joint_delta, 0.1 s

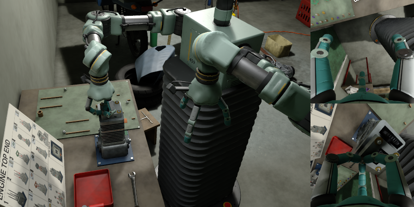R joints 95 16 -90 90 -122 112 48, 509 -32 229, 0 0 -100, -98 18 0, 8, tips 0 -12 132, 9 7 132, -11 6 132. L joints 125 63 -91 124 -109 134 -75, 338 302 386, 0 0 -100, 0 -100 0, 142, tips 0 82 147, 71 -41 147, -71 -41 147. Torso joints 385. Base. Camera 790 778 971, -41 -66 -63, -86 51 3

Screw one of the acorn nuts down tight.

R501498499498501501497496t500511492i486490487m516491487 L500500500500500500499500 B500500500
